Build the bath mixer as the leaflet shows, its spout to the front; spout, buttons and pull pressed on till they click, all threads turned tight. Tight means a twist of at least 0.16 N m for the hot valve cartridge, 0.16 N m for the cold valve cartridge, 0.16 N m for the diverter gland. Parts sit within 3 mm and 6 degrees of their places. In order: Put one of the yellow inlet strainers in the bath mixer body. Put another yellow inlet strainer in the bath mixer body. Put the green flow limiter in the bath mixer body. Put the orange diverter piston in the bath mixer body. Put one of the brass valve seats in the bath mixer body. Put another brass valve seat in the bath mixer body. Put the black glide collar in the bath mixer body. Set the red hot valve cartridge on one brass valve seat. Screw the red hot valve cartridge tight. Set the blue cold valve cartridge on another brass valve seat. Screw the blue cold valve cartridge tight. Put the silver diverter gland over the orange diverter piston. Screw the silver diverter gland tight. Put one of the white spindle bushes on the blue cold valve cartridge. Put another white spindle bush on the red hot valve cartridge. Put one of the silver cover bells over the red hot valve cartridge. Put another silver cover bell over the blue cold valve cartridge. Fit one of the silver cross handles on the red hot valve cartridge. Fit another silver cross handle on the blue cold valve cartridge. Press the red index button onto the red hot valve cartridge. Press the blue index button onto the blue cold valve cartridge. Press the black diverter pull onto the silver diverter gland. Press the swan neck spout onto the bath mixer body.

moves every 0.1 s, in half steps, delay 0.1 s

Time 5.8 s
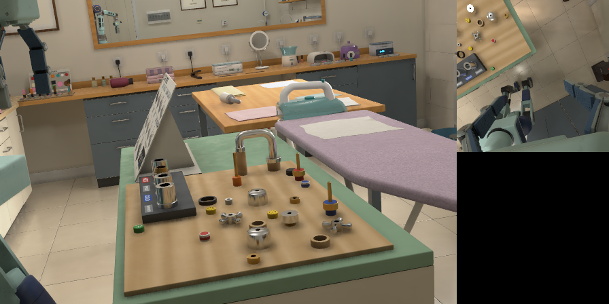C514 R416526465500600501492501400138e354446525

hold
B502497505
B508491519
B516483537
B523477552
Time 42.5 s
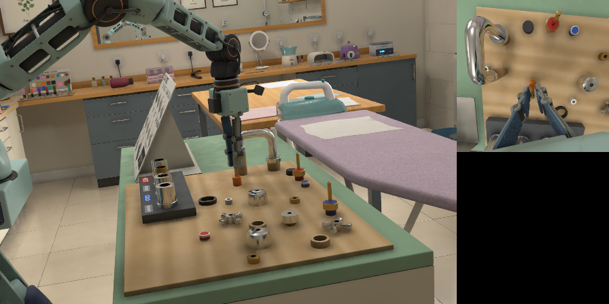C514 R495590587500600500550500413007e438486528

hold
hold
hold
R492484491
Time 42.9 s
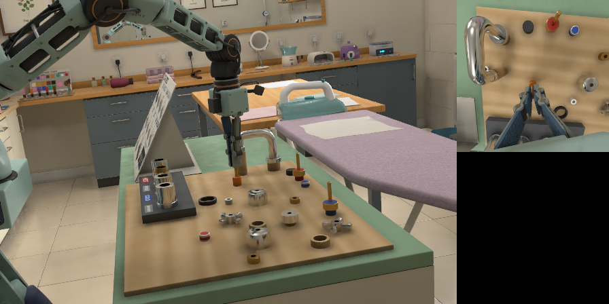C514 R495590587500600500550500413006e438486528

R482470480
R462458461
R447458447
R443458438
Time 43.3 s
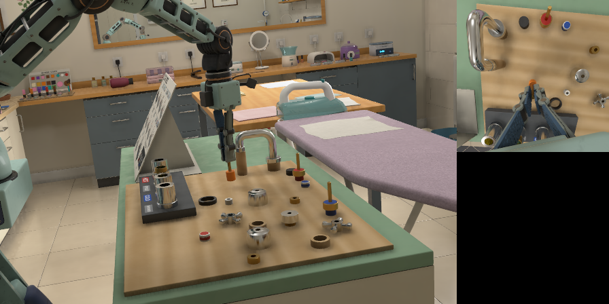C514 R488583579501600500550500413008e431476522

R440460437
R439462436
R439462436e435452458
R439464436
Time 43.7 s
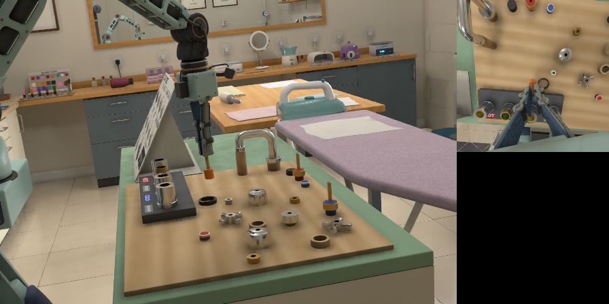C514 R475574565501600501550500413007e417463512

R438466434
R437470437
R440474437
R448484444
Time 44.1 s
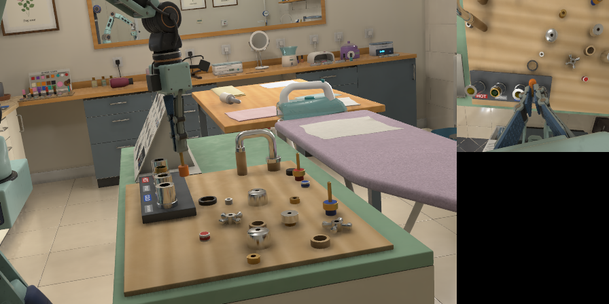C514 R461568551501600501550500413007e398453508

R459492454
R475502472
R485506485
R494506494
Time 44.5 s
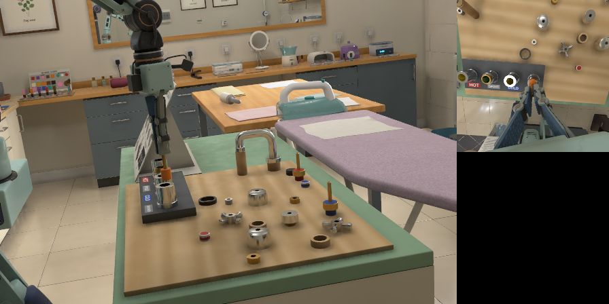C514 R455568544500600500550500413007e390450509

hold
hold
hold
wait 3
R500492500497500504500
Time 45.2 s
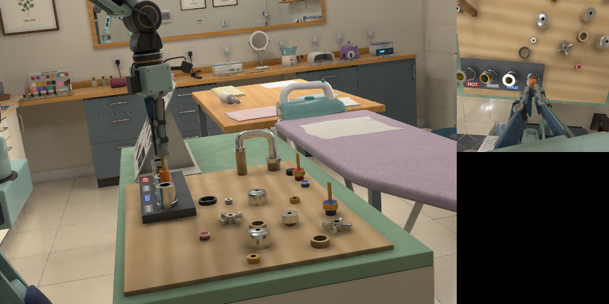C514 R455568544500600500550500413007e390450509

R500484500
R500488500497500504500
hold
hold
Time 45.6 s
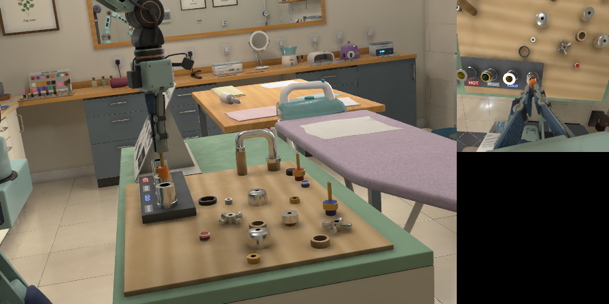C514 R455566544498600498550500413007e391450509

hold
hold
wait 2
R498514501
R498526501e518508488
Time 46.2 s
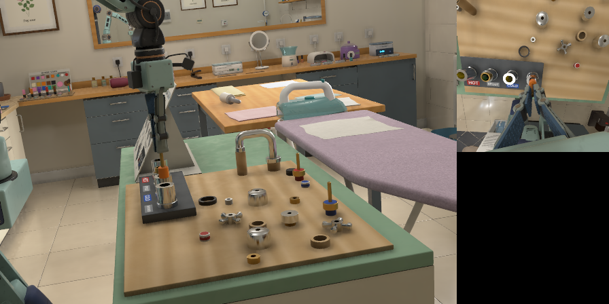C514 R455567544498600498550500413007e391450509

R500526500
R500516500
R498508501
hold
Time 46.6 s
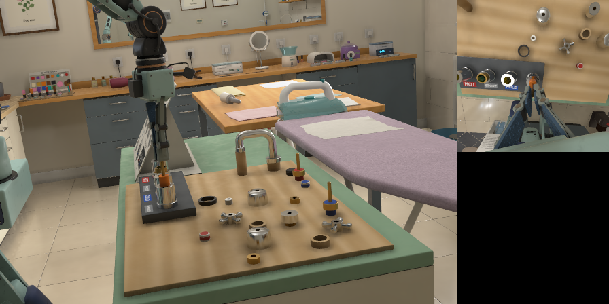C514 R455571544498600499550500413007e394452507

hold
R500514500
R500528500
R502534499
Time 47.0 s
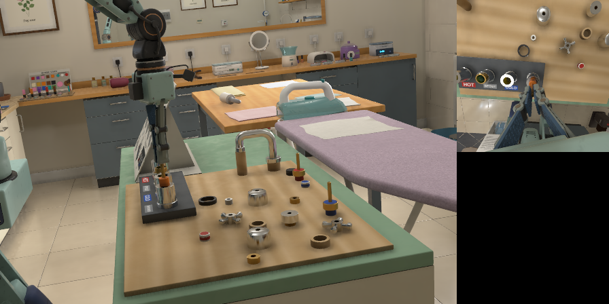C514 R454574544497600498550500413007e396453507

R500532500
R500524500
R500514500
hold
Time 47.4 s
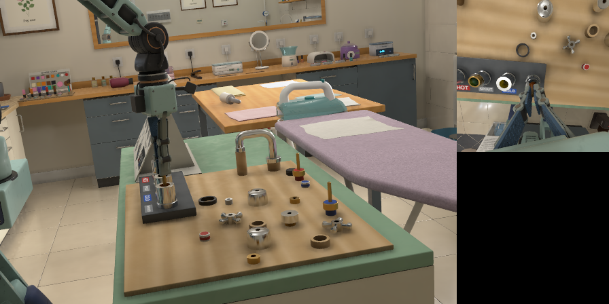C514 R455579544498600498550500413007e400454506

hold
R500500500
hold
R500500500500500500517
hold
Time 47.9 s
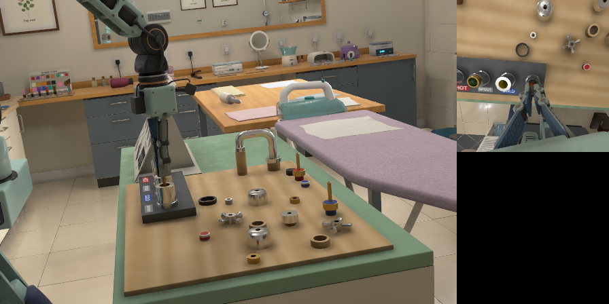C514 R455579544498600498550500413007e400454506

hold
hold
hold
hold
R500478500500500500519
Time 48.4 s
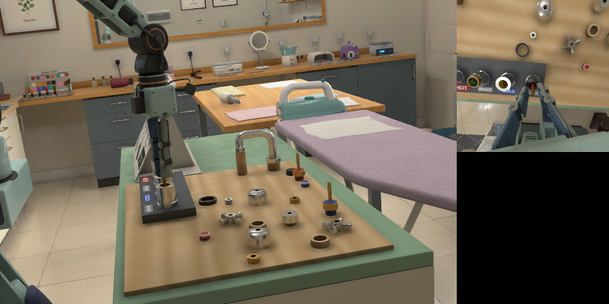C514 R455579544498600498550500413024e400454506

R503454501
R518430499
R538424499e485494497
R568446499500500500500e527514483
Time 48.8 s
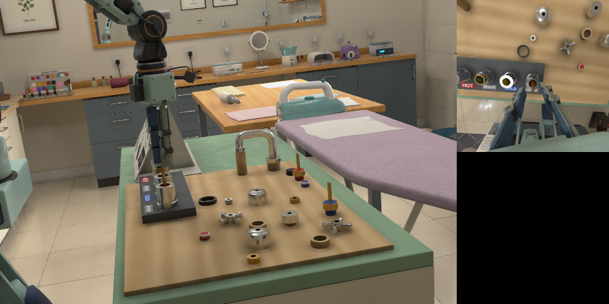C514 R457568544498600498550500413043e394452507

R593480498
R602512498
R603528500502500499500
R600538499
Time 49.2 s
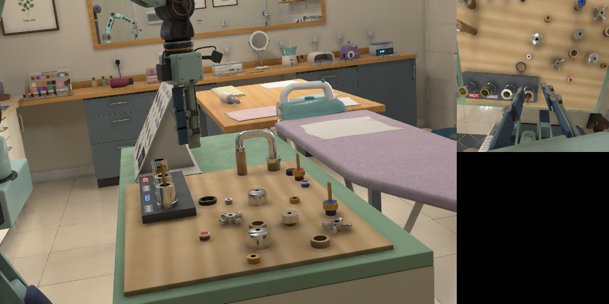C514 R476565544498600499550500413043e411461503

R595546497
R595552497
R593554498500500496500e574572505
R591556499
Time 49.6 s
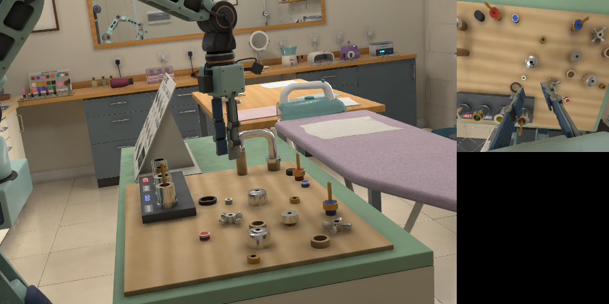C514 R497575544497600500550501413043e428476504

R591560499
R590562500
R584562499
R571556499500500496500
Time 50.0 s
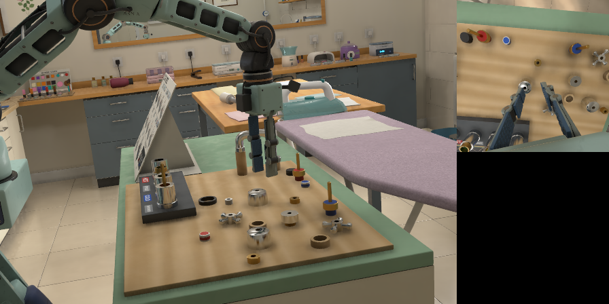C514 R516587544498600500550501413043e442494510

R555548499
R534532499
R521522500
R509512500
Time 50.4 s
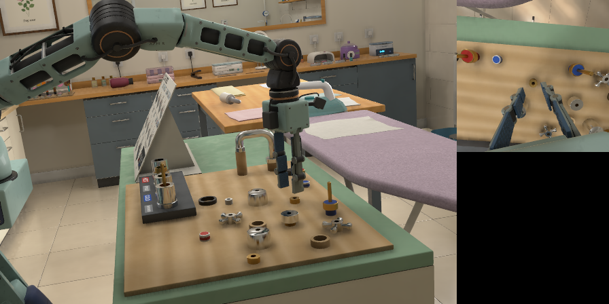C514 R526596544499600500550501413043e447504514

hold
hold
hold
hold
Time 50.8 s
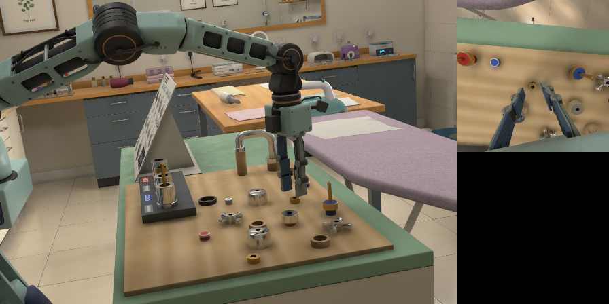C514 R526597544500600500550500413043e447504514

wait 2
R503508501
R504518503
R502522503
R501520502
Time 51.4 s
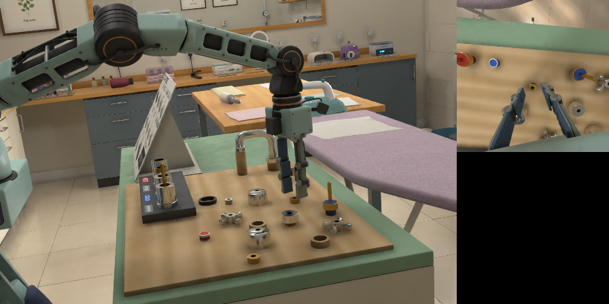C514 R527599544500600500550500413043e448506514

R500512500
hold
hold
R498500501500500500470
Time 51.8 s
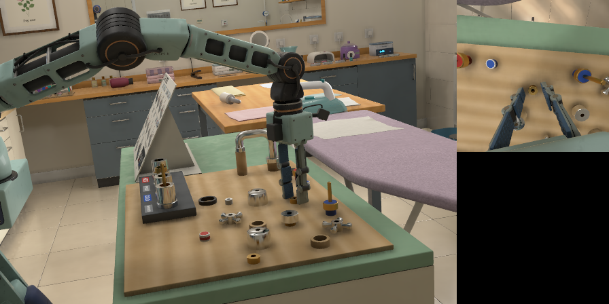C514 R527601544500600500550500413043e448507514

hold
hold
hold
hold
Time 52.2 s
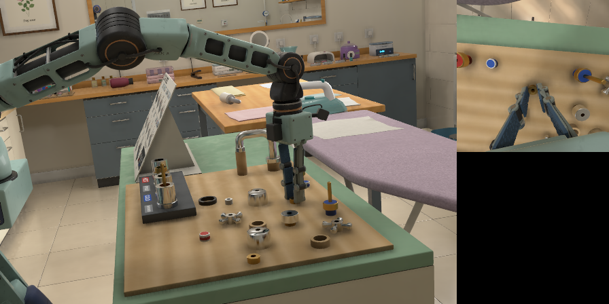C514 R527601544500600500550500413022e448507514

hold
hold
hold
R491480505
R478462514
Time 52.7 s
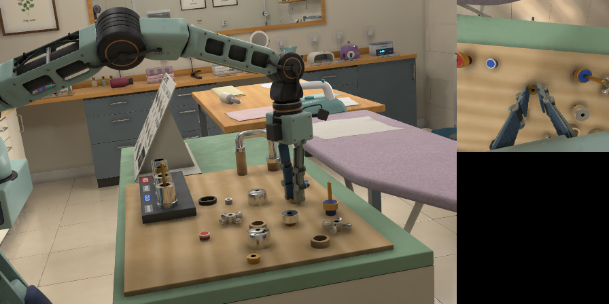C514 R526600544500600500550500413022e447505514

R456450532e478446489
R433452549
R420456558
R417462560
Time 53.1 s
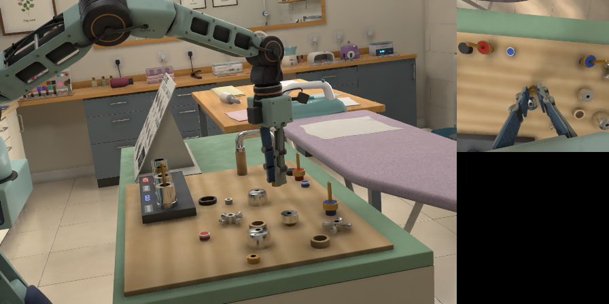C514 R513590554501600500550499413022e441491513

R416468563
R418472562
R414474564
R415476561501500502500e467458514
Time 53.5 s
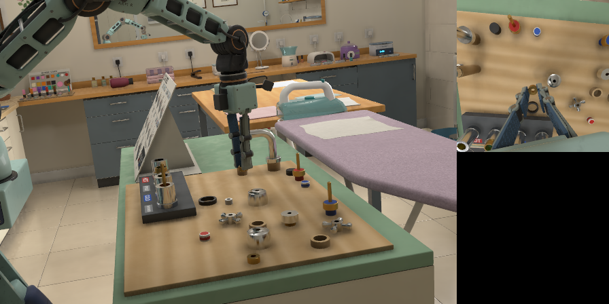C514 R495584567501600500550499413022e432478516

R415476561e469462515
R414478564
R413482565
R413484565
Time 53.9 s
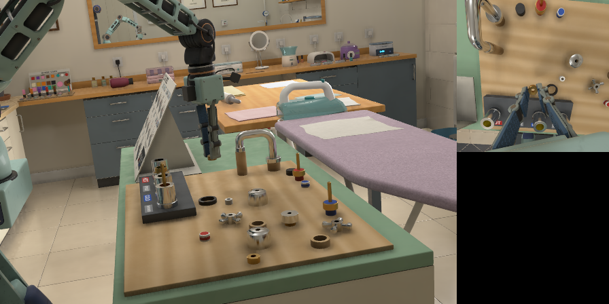C514 R476579581501600500550499413022e425469521

R414486564
R414490564
R413494565
R415498561e482488529
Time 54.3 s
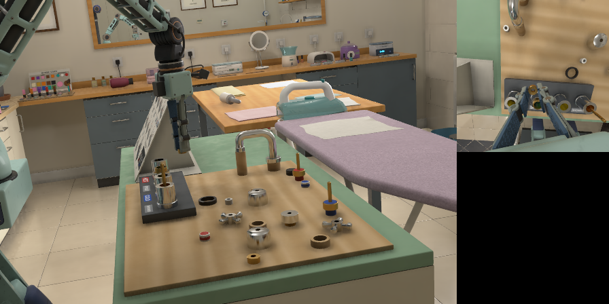C514 R457577594501600500550499413022e418464529

R428506552501500502500
R446514539
R468518525
R485516511
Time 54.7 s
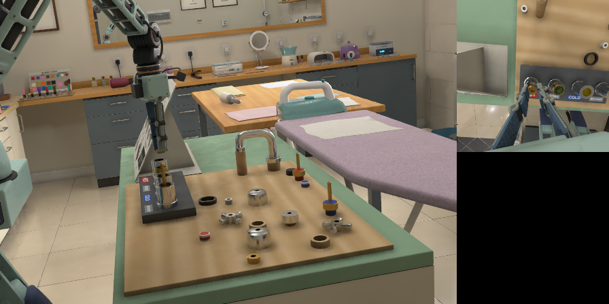C514 R445579603500600500550500413022e417463534

R495510503
hold
hold
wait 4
R501508497
